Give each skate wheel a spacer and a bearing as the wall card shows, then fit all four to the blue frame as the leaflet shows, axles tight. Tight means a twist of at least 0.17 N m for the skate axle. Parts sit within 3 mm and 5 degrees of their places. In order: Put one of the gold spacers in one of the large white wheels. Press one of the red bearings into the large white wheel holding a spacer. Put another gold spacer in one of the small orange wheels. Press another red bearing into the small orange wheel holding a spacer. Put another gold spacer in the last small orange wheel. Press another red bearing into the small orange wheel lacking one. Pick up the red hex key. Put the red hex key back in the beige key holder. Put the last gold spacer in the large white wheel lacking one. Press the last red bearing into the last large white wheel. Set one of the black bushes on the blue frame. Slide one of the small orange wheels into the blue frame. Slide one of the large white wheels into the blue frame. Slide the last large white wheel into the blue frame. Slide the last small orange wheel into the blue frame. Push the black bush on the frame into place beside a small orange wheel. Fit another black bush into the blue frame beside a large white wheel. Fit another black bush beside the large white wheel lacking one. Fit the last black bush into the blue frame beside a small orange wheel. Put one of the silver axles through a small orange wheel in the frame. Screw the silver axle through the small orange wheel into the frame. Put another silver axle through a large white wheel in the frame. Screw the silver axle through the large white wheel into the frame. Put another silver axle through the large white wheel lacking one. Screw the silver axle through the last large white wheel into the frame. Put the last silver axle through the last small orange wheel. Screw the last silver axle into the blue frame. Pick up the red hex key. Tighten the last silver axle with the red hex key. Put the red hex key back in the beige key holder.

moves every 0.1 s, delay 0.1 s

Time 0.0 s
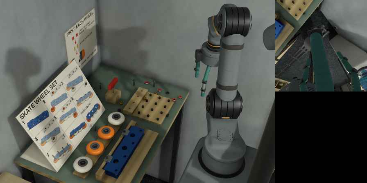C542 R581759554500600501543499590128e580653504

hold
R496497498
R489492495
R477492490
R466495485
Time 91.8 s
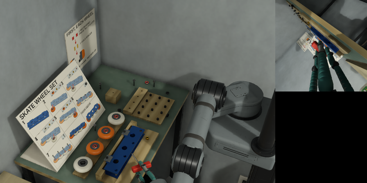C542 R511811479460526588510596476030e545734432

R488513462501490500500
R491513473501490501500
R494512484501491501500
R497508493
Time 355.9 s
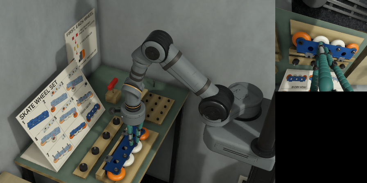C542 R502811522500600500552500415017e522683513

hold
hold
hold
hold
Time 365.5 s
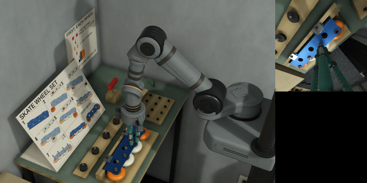C542 R502811522500600500539500592017e517681517

R500500500499446500500
R501500500499446500500
R500500501500445500500
R500500500500445500500
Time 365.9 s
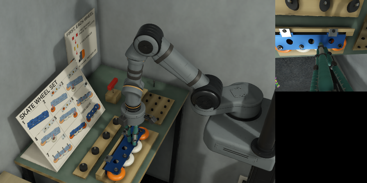C542 R502811522500600500459500591017e515680519

R500500500500446500500
R500500500499446500500
R500500500499445499500
R500501500499445499500
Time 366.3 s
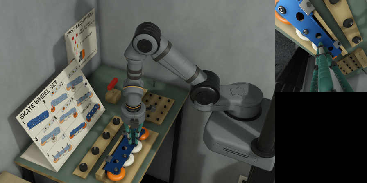C542 R501811522499600501405499532017e513680520

R501501500499446500500
R501500500499446500500
R500500500499449500496
R500500500499466499500
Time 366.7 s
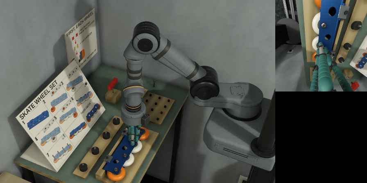C542 R502811522499600501412500452017e513680521

R500500500499489499485
R499500500499519500500
R500500500499543500500
R500500500499554500500
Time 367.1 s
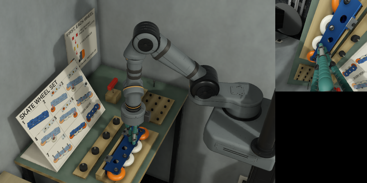C542 R502811522500600500423500437009e513680521

R500500500500556500500
R500500500500555500500e502501495
R500500500501555499500
R500500500501556499500
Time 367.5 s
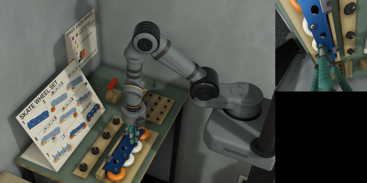C542 R502811522499600500401499512007e513680521

R500500500501555500500
R500500500500555500500
R500500500500555500500
R500500500501554500500e504502495
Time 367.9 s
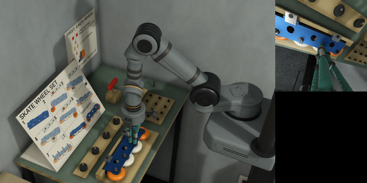C542 R502812522500600500443500582007e514680520

R500500500501554500500
R500500499500555500500
R500500499500555500500
R500500500500555500500
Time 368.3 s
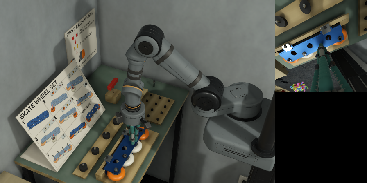C542 R502812522500600500522500598007e516681518

R500500499501555500500e507502494
R500500499501555500500
R500500499500555501500
R500500499500554501500
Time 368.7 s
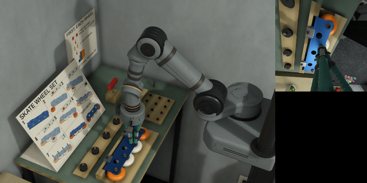C542 R502812522501600500587499549007e518682516

R500500499500555500500
R500500499500555499500
R500500499501555499500
R500500499501554500500
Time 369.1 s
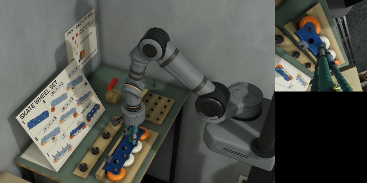C542 R502812523500600500595500469007e520682515

R500500499500554500500
R500500499500554500500
R500500499500555500500
R500500499501555500500
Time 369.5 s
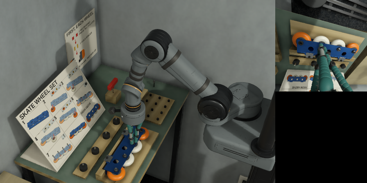C542 R502812523500600499542499409007e522683514

R500500499501551500500
R500500499500532500500
hold
hold
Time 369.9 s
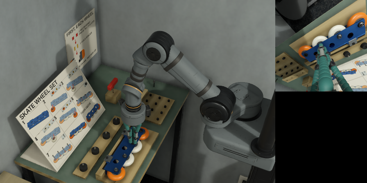C542 R502812523499600500475500403007e523684513

hold
R500500499500499500510
R500500499500495500500
R500500499500477500500e499501500
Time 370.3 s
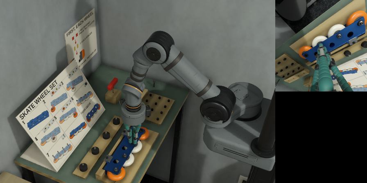C542 R502812522499600500475500403009e523684513

R500501501499457500500
R499501501499447500500
R499500501500445500500
R500500500500445500500
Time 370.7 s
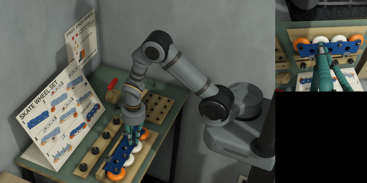C542 R502812522500600499527499404017e522683514

R501500499500445500500
R500500500499445500500
R500500501499446500500
R500500501499445500500
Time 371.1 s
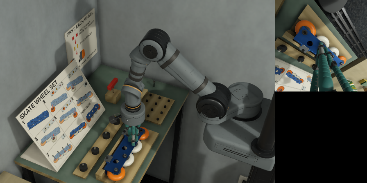C542 R502812522500600500593500464017e520683515

R500500500500445500500
R500500499500445500500
R499500500499446500500
R500500501499446500500
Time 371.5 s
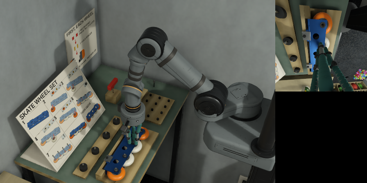C542 R502812522500600501590499545017e518682516

R500500501499445500500
R500500500499445500500
R500500500500445500500
R500500500500446500500
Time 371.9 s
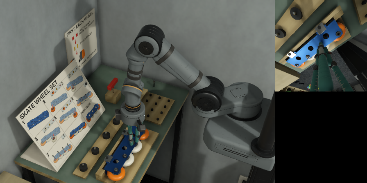C542 R501812522500600500528500596017e516681518

R500500500499445500500
R500500500499445500500
R501500500500445500500
R500500500500445500500
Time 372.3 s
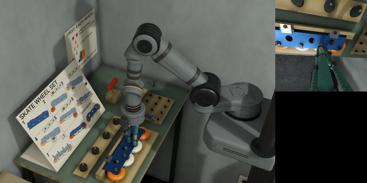C542 R501812522500600500448500586017e514680519

R500500500499445500500
R500500500499446500500
R500501501499446500500
R501501500499446499500
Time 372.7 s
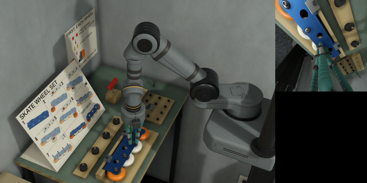C542 R501812522499600501402499520017e513680520

R501500499499445499500
R500500500499445499500
R500500501499449499496
R500500500499467499500
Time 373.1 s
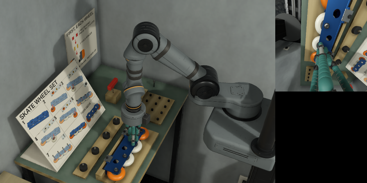C542 R502812522499600501419500442017e513680521

R500500500499489499484
R499500500499519500500
R500500500499543500500
R500500500499554500500
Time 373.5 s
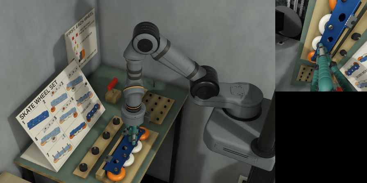C542 R502812522499600501418500443010e513680521

R500500500500556500500
R500499500500555500500
R500499500500555499500e502500496
R500499500500555499500
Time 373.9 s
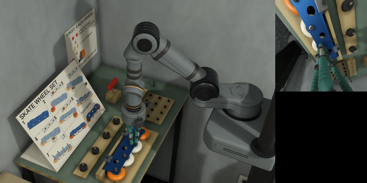C542 R502812522499600500402499522009e513680521

R500499500501555500500
R500500500501554500500e504501494
R500500500501555500500
R500500499501556500500
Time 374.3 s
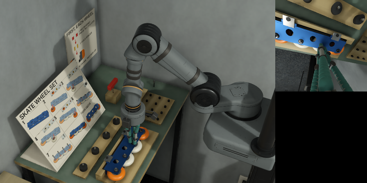C542 R502812522500600500441500581009e514680519

R500500500500555500500
R500500500500555501500
R500500500500556500500
R500500499500555500500
